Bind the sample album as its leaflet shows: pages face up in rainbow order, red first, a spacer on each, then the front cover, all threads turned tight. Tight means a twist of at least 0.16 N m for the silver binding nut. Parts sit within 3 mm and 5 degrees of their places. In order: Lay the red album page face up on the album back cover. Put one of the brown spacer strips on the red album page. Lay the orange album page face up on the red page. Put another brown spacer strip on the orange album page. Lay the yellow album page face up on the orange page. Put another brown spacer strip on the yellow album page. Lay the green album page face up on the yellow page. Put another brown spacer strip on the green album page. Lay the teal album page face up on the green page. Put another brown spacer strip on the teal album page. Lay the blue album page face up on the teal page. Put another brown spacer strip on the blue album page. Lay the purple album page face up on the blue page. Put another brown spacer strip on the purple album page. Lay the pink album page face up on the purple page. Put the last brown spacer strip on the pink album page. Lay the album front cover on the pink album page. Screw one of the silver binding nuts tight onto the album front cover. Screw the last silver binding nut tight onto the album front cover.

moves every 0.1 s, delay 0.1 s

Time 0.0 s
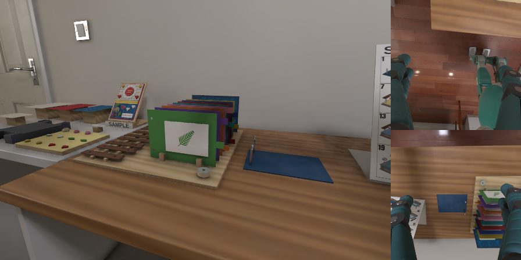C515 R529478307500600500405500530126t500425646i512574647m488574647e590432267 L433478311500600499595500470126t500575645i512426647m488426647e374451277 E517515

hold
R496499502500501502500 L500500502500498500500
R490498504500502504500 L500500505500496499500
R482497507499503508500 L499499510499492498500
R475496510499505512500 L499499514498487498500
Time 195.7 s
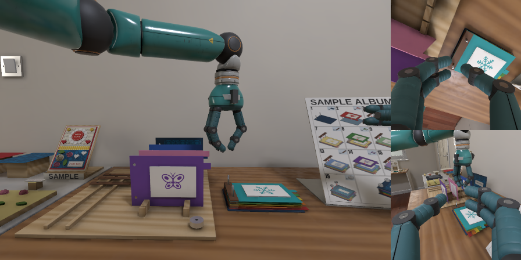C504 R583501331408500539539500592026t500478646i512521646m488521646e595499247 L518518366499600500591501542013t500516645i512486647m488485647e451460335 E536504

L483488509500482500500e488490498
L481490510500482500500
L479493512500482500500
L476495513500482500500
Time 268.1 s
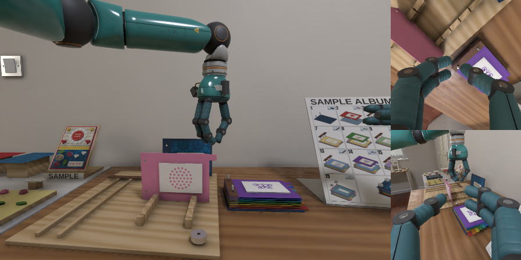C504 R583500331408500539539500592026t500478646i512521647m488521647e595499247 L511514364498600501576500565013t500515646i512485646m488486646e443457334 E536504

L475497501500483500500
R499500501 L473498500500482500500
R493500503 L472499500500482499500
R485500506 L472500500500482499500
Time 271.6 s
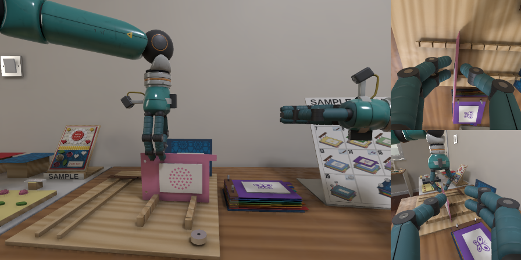C504 R550501345408500539539500592026t500478646i512521647m488521647e580508252 L480523355500600499511501599013t500515646i512485646m488486647e412456324 E536504

hold
Lt500495500i500505500m500505500
hold
Lt500495500i500505500m500505500
Lt500495500i500505500m500505500
Lt500495500i500505500m500505500
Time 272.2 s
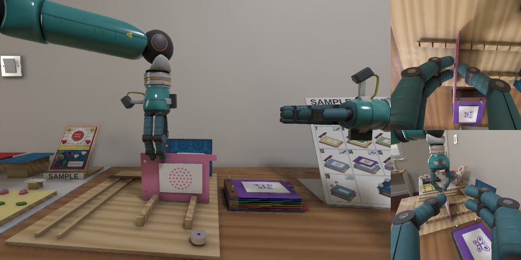C504 R550501345408500539539500592026t500478646i512521647m488521647e580508252 L480523355500600499511501599004t500511646i512490646m488490647e412456324 E536504

Lt500496500i500505500m500505500
L500496500t500496497i500503498m500503498
L500491500t500491495i500506497m500506497
L500482500t500487493i500508495m500509495
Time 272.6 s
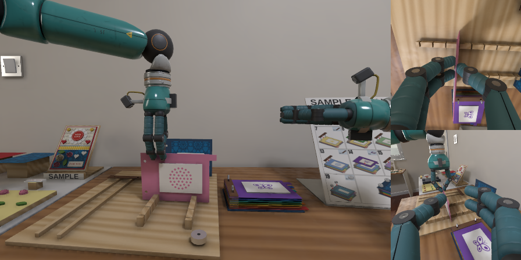C504 R550501345408500539539500592026t500478646i512521647m488521647e580508252 L480521355500600499511501599000t500508646i512493647m488493647e412455324 E536504

L500474500
L500465499i500508496
L500456499m500509496e502486497
L500450500e504486498
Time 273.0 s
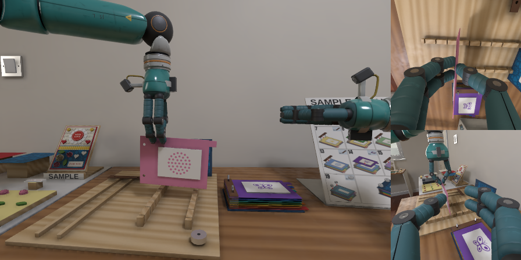C504 R549501345408500539539500592026t500478646i512521647m488521647e580508252 L480508355500600500511500599000t500507645i512493646m488493646e412451323 E536504

L500449500
L505456500499503500500
L513467502499507500500
L526482505498510501500
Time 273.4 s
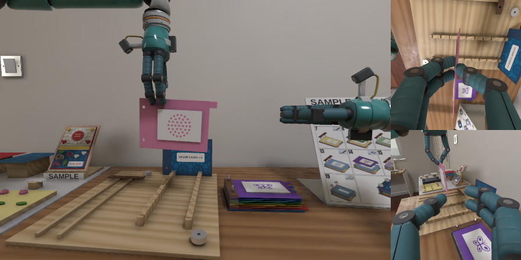C504 R549500345408500539539500592026t500478646i512521647m488521647e580508252 L481490355500600500512500599000t500507645i512493646m488493646e415448323 E536504

L540494508498512501500
R498500501 L547501509499512500500
R493500503 L547503509499511500500
R484500506 L539502507499509500500
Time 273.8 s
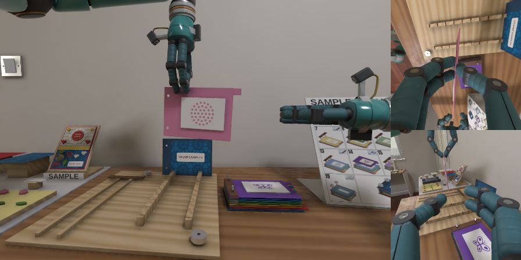C504 R549501345408500539539500592026t500478646i512521647m488521647e580508252 L496485358499600497529503596000t500507645i512493646m488493646e431447329 E536504

R474500511 L527502505499507500500
R469500513 L515501503
R470499512
R476499510
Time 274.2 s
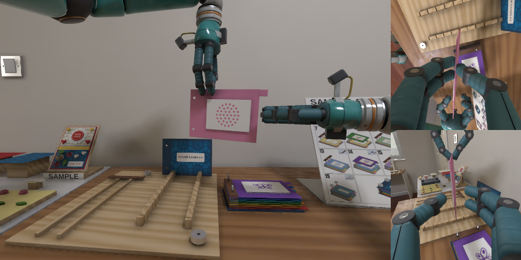C504 R539501349408500538538500592026t500478646i512521647m488521647e574507255 L509486361498600495538505592000t500507645i512493646m488493646e445448332 E536504

R483500507 L500500500
R490500504
R496501502
hold
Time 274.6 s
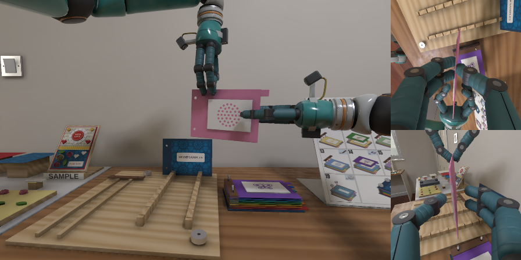C504 R531500353408500538538500592026t500478646i512521647m488521647e570506257 L509486361498600496538505592000t500507645i512493646m488493646e445448332 E536504

hold
hold
Rt500506499i500495500m500495500
hold
Rt500506500i500495500m500495500
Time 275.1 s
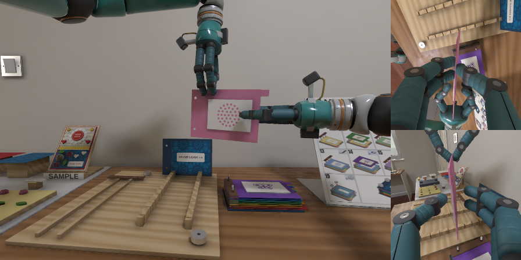C504 R531501353408500539539500592021t500480646i512519647m488519647e570506257 L509486361498600496538505592000t500507645i512493646m488493646e445448332 E536504

Rt500505500i500495500m500495500
Rt500505500i500495500m500495500
Rt500505500i500495500m500495500
Rt500505500i500495500m500495500
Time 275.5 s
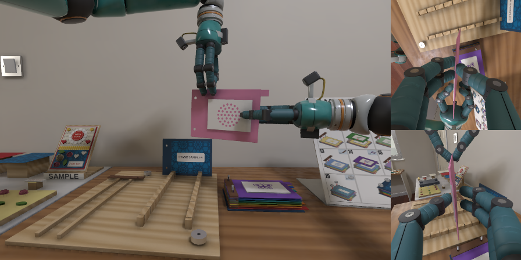C504 R531501353408500539539500592009t500487645i512513647m488513647e570506257 L509486361498600496538505592000t500507645i512493646m488493646e445448332 E536504

Rt500505500i500495500m500495500
Rt500505500i500495500m500495500
Rt500501499i500499499m500499499 L500500500500501500500
Rt500506497i500496498m500495498
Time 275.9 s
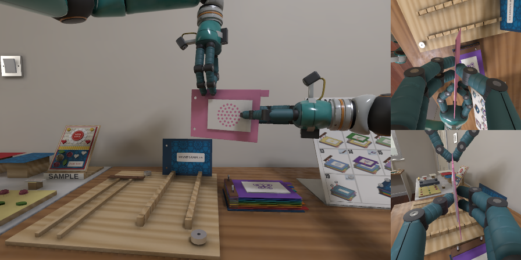C504 R531501353408500539539500592001t500490646i512508647m488509648e570506257 L509486361498600496538505592000t500507645i512493646m488494646e445448332 E536504

Rt500511494i500493496m500492496
Rt500513494i500491496m500490496
hold
hold
Ri500491496
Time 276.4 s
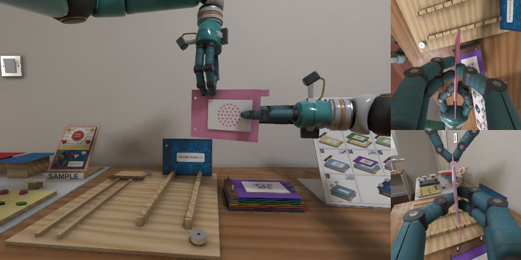C504 R531501353408500539539500592000t500491645i512508646m488509647e570506257 L509486361498600496539505592000t500507645i512493646m488494646e445448332 E536504

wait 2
Lt500494498i500504499m500505498
Lt500501500i500501500m500501500
Lt500501500i500499500m500498500
Lt500502500i500497500m500497500
Lt500503500i500496500m500496500
Lt500508500i500492500m500492500
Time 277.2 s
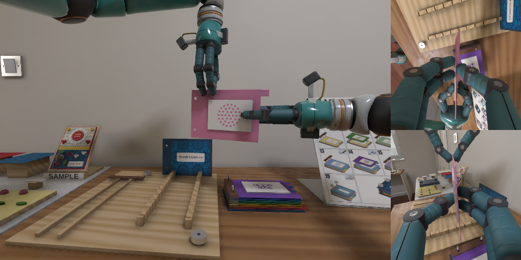C504 R531501353408500539539500592000t500492645i512508646m488509647e570506257 L509486361498600496539505592001t500509645i512490646m488491646e445448332 E536504

Lt500516500i500484500m500484500
Lt500522500i500477500m500478500
Lt500526500i500473500m500474500
Lt500527500i500472500m500472500
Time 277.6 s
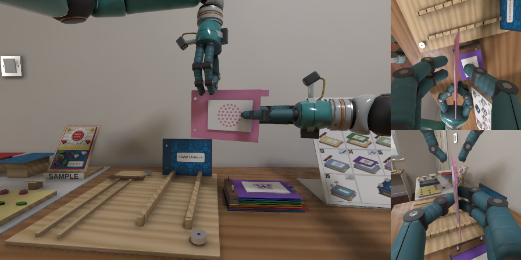C504 R531501353408500539539500592000t500492645i512508646m488509647e570506257 L509486361498600496539505592031t500525646i512476647m488477647e445448332 E536504

Lt500527500i500472500m500472500
Lt500529500i500473500m500472500
Li500479500
Li500487499m500486499
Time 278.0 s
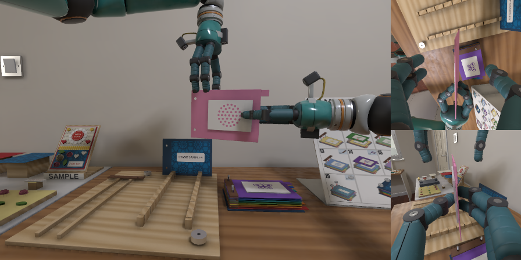C504 R531501353408500539539500592000t500492645i512508646m488509647e570506257 L509486361498600496539505592100t500559647i512441647m488442648e445448332 E536504

Lt500507499
hold
Lt500502500
hold
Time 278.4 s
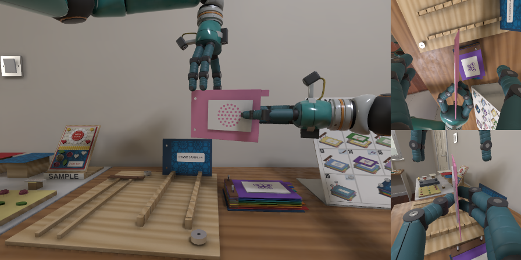C504 R531501353408500539539500592000t500492645i512508646m488509647e570506257 L509486361498600496539505592126t500573646i512429647m488429647e445448332 E536504

L500497500t500499500
Rm500490495 L500491500
L500487500e502491497
L499487500e500490496
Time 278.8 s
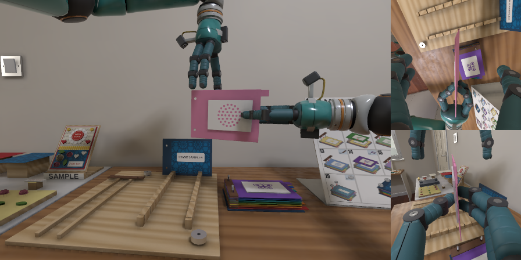C504 R531501353408500539539500592000t500491645i512508646m488508646e570506257 L509483361498600496539505592126t500573646i512428647m488429647e446446331 E536504

R500499500494500503500 L499490501501502500500e500492497
R500500500483500508500 L500495501502503499500e499493498
R500500500471500512500 L500499500502503499500e497494498
R500500500462500516500 L499499500501503499500
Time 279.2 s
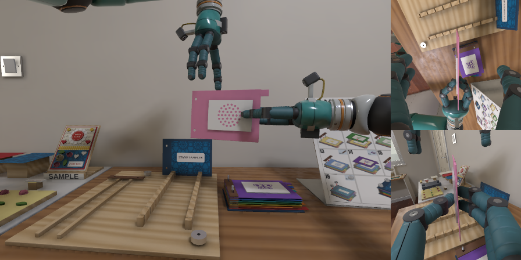C504 R531501353408500539538513592000t500491645i512508646m488508646e570506257 L509480361499600497541503591126t500573646i512428647m488429647e445444330 E536504

R500499500457500519500 L499499501501503499500
R500500500455500520500 L500500501502503499500
R500500500454500520500 L500503501502503500500
R500500500454500519500 L499508501
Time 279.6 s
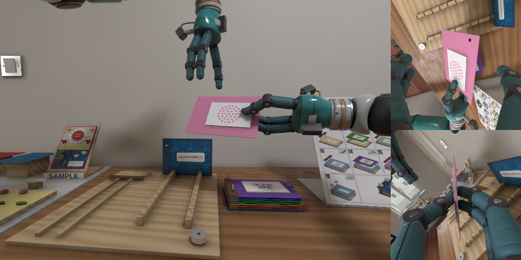C504 R531500353408500539527572564000t500491645i512508646m488508646e570506257 L509480361500600499545501589126t500573646i512428647m488429647e444443330 E536504

R500500500459500518500 L499514502
R500500500466500515500 L499516502
R500500500477499510500 L499516501
R500499500490500504500 L500516501
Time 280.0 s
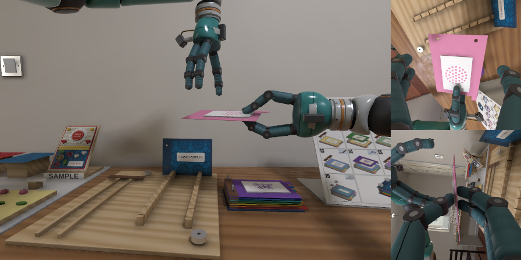C504 R531501353408500539502600505000t500491645i512508646m488508646e570505257 L508486362500600500547500588126t500573646i512428647m488429647e442445331 E536504

R500500500498500501500 L499516501
R500501500 L499514501
L500510501
hold
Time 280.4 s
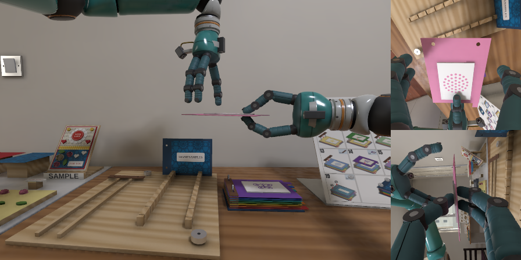C504 R531500353408500539500600500000t500491645i512508646m488508646e570505257 L508491362500600500547500588126t500573646i512428647m488429647e441447331 E536504

hold
hold
L500502499501499500500
L501506499502498500500
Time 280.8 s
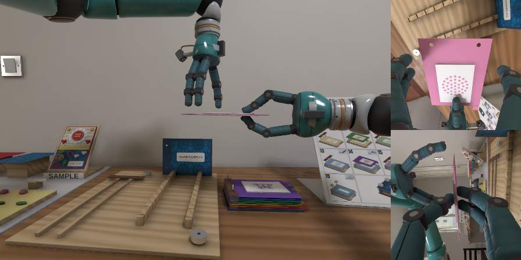C504 R531500353408500538500600500000t500491645i512508646m488508646e570505257 L508493363500600500547500588126t500573646i512428647m488429647e441448331 E536504

L502511499502496501500
L502514498502496501500
L502514499
L500510500
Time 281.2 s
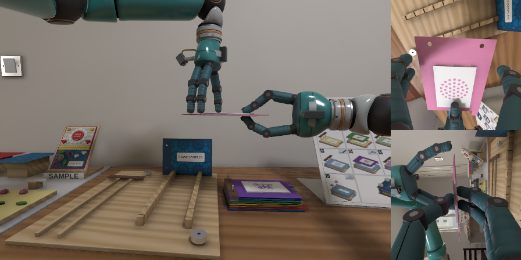C504 R531500353408500538500600500000t500491645i512508646m488508646e570505257 L509497362499600503543498590126t500573646i512428647m488429647e441449332 E536504

L500505500
hold
hold
Lt500496500i500504500m500504500
Lt500488500i500512500m500512500
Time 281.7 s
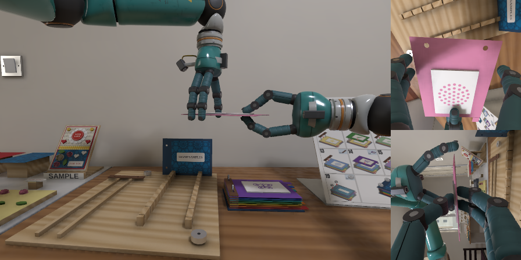C504 R531500353408500538500600500000t500491645i512508646m488508646e570505257 L509500362499600503542497591126t500572646i512429647m488429647e440450332 E536504

Lt500491500i500506500m500506500
Lt500493501i500505501m500504501
Lt500484503i500512503m500512503
Lt500472503i500523504m500523504
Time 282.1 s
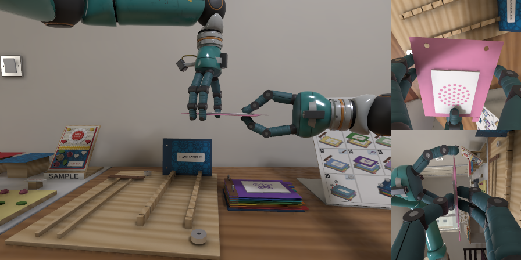C504 R531500353408500539500600500000t500491645i512508646m488508646e570505257 L509500362499600503542497591112t500565646i512435647m488435647e440450332 E536504

Lt500471502i500523503m500523503
Rt500512494m500491496 Lt500468501i500524502m500525502
Lm500524502
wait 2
Rt500509496i500493498m500493498
Rt500503499i500498499m500498499
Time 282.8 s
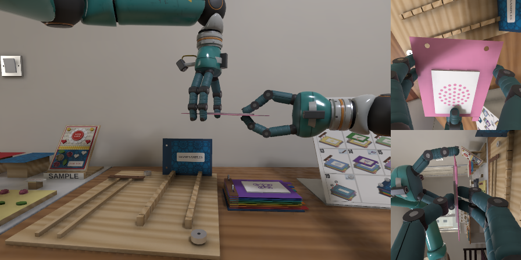C504 R531500353408500539500600500000t500491645i512508647m488509646e570505257 L509500362499600503542497591109t500564646i512438647m488438648e440450332 E536504

Rt500499500i500501500m500501500
Rt500498500i500502500m500502500
Rt500497500i500503500m500503500
Rt500496500i500504500m500504500
Rt500489500i500510500m500510500
hold
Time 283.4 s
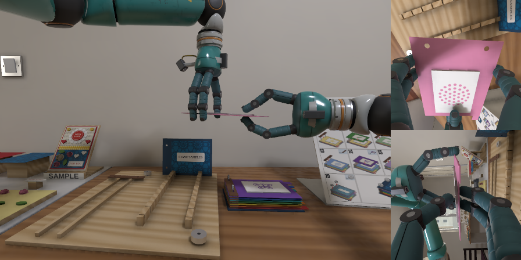C504 R531500353408500539500600500012t500485645i512514647m488514646e570505257 L509500362499600503542497591108t500564646i512438647m488438648e440450332 E536504

hold
hold
R501500500
R506500497e507500497 L497500501
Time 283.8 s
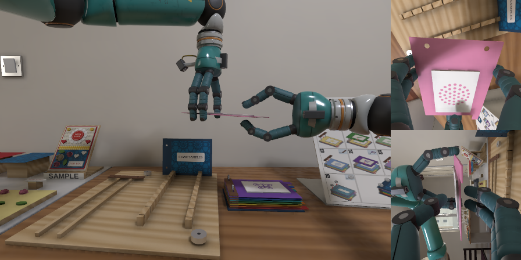C504 R531500353408500538500600500025t500478645i512520647m488520647e570505257 L509500362499600503542497591108t500564646i512438647m488438648e440450332 E536504

R514500494 L494500502
R523500491502500499500 L489500504
R528500488505500498500 L487503507500499500500
R525500489510500496500 L495515513500496500500
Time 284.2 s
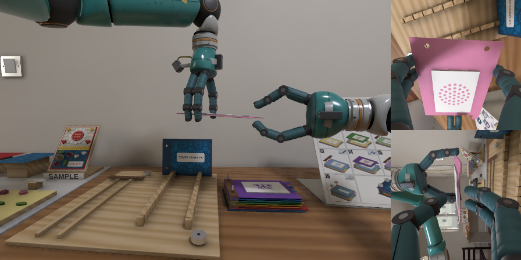C504 R540501349408500539502600504025t500478645i512521647m488521647e576507254 L505500364499600503542497591108t500564646i512438647m488438648e437450331 E536504

R519500491514500494500 L506528517500493500500
R517500493516500493500 L516538517499490499500
R516501493517500493500 L523541513499489499500
R517500493517500493500 L529540506499488500500
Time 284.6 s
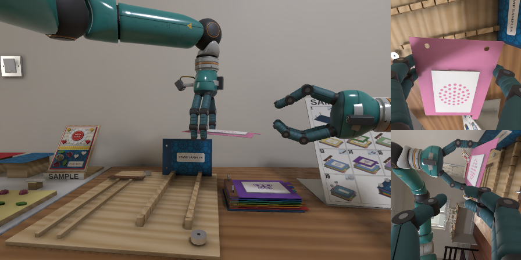C504 R547501346408500539510597524025t500478645i512521647m488521647e579508252 L509513370499600502531498595108t500564646i512438647m488438648e441455333 E536504

R517499493516500493500 L533536500500488500500
R516500493516500493500 L537532493500489499500
R516500493516500493500 L539528488499490499500
R516500492516500493500 L536523486499491499500e530508497
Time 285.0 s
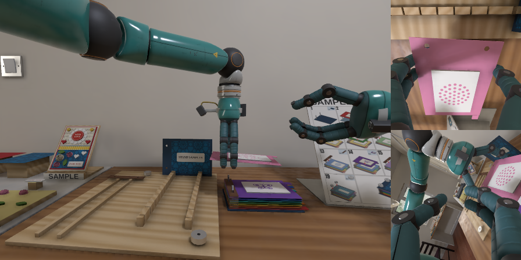C504 R555501343408500539520586547025t500478645i512521647m488521647e582508250 L524528369499600501514499599108t500564646i512438647m488438648e456463335 E536504

R517500492517500493500 L532519486500492499500e527508497
R517500493516500493500 L521515491500495499500e518509498
R516500493516500493500 L509514496
R515499493516500493500 L502507499
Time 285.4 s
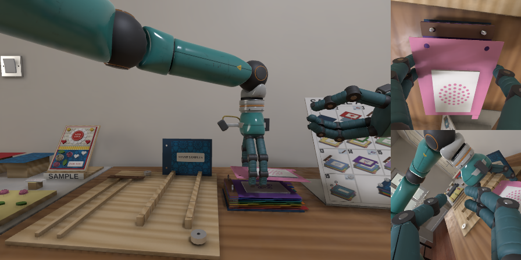C504 R562500340408500539528569566025t500478645i512521647m488521647e586508249 L536537364500600500505500600108t500564646i512438647m488438648e467468334 E536504

R516500493516500493500
R517500493516500493500
R517500493516500493500
R517500493517500493500
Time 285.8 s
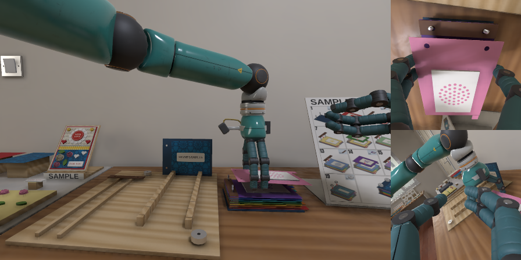C504 R569500336408500539534548581025t500478645i512521647m488521647e589507247 L536538364500600500505500600108t500564646i512438647m488438648e468468334 E536504

R516500492517500493500
R516500492516500493500
R516501493516500493500
R516500494515500493500
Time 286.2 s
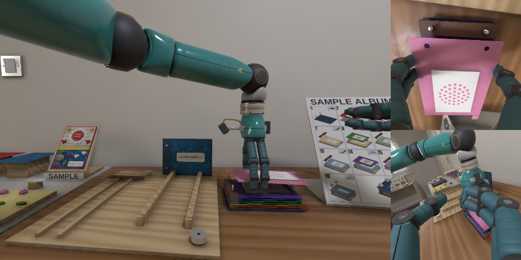C504 R577500333408500539538518590025t500478645i512521647m488521647e593504246 L536538364500600500505500600108t500564646i512438647m488438648e467468334 E536504

R514500494514500493500
R510500495510500495500
R507500497506500497500
R503500499503499499500
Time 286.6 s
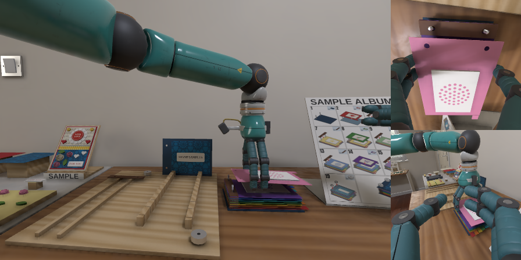C504 R582501331408500539539502592025t500478645i512521647m488521647e594503245 L536538364500600500505500600108t500564646i512438647m488438648e467468334 E536504

hold
R499500500500500500500
hold
hold
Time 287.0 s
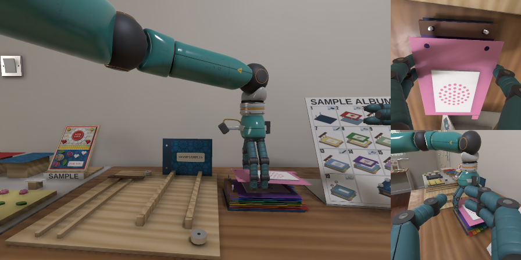C504 R582500330408500539539500592025t500478645i512521647m488521647e595501246 L536538364500600500505500600108t500564646i512438647m488438648e467468334 E536504

L494502501501500498500
L488504501502500497500
L488506502502499497500
L492507501
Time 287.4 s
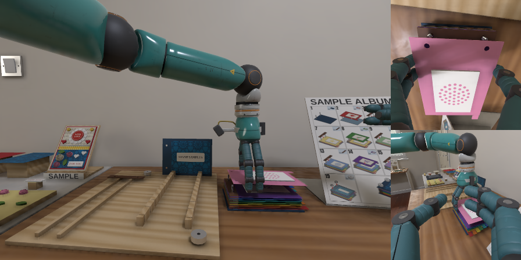C504 R582500330408500539539500592025t500478645i512521647m488521647e595502246 L532539364504600502504498600108t500564646i512438647m488438648e461468335 E536504

L497507500500500499500
L499506500
L500506500
L500506500
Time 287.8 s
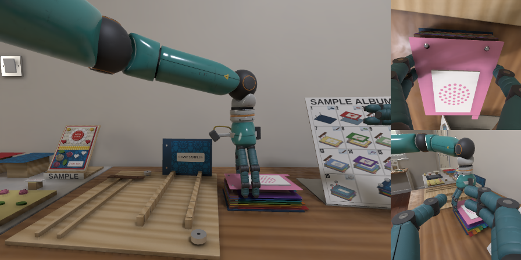C504 R582500330408500539539500592025t500478645i512521647m488521647e595502246 L531542364504600502504498600108t500564646i512438647m488438648e460469335 E536504

L500506500
L500506501
L500505501
hold
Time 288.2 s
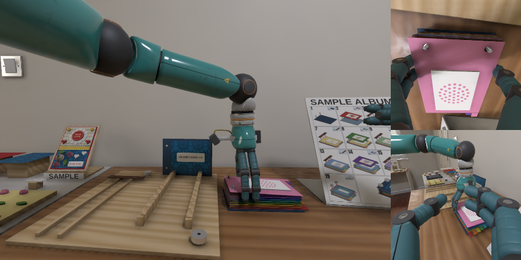C504 R582500330408500539539500592025t500478645i512521647m488521647e595502246 L532544364505600502504498600109t500563646i512438647m488437647e461471335 E536504

hold
L499501501
L499499502500501500500
hold
L500502501
L500503501501500500500
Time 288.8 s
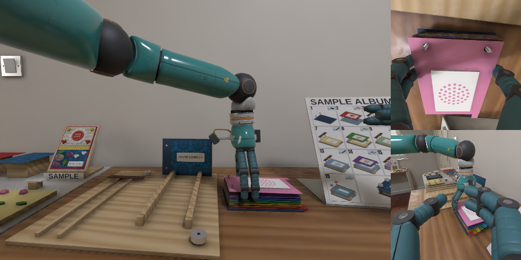C504 R582500330408500539539500592025t500478645i512521647m488521647e595502246 L531543364504600502505498600108t500563646i512438647m488437647e460471335 E536504

L500504501
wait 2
L499502501
L499501501
hold
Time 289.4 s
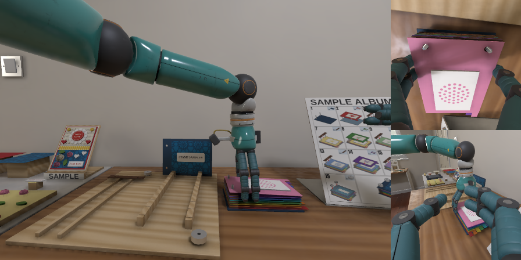C504 R582500330408500539539500592025t500478645i512521647m488521647e595502246 L531544364505600502505497600109t500563646i512437647m488437647e460471335 E536504

hold
Lt500484502i500512502m500512502
Lt500501500i500500501m500500501
Lt500502500i500499500m500499500
Lt500502500i500498500m500498500
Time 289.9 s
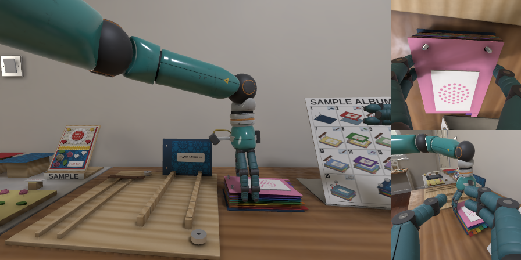C504 R582500330408500539539500592025t500478645i512521647m488521647e595502246 L531544364504600502505497600111t500564646i512436647m488436647e460471335 E536504

Lt500503500i500497500m500497500
Lt500506500i500495500m500495500
hold
hold
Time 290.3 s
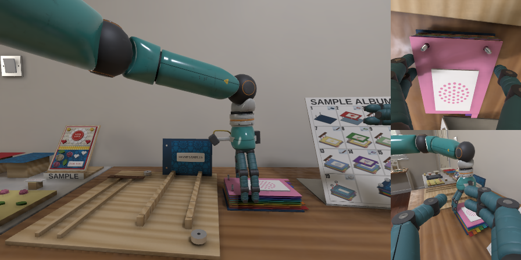C504 R582500330408500539539500592025t500478645i512521647m488521647e595502246 L531544365504600502505497600120t500569646i512432647m488431647e460471335 E536504

hold
hold
L501498500
L500494500
L500487499
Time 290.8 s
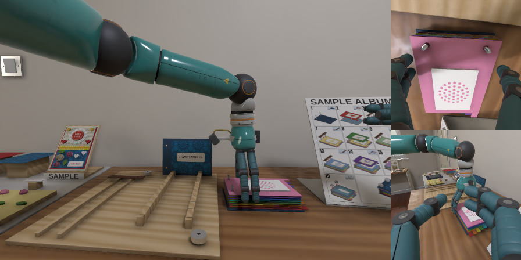C504 R582500330408500539539500592025t500478645i512521647m488521647e595502246 L531543365504600502505497600126t500572646i512429647m488429647e460471335 E536504

L500480499
L501480500
L500485500
L500492500
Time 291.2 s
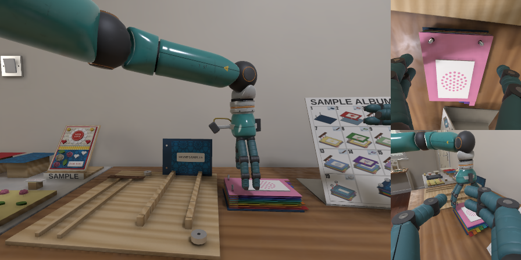C504 R582500330408500539539500592025t500478645i512521647m488521647e595502246 L531536365504600503505497600126t500572646i512429647m488429647e460467335 E536504

L500497500
hold
hold
hold
L497493500t500493500i500508500m500507500
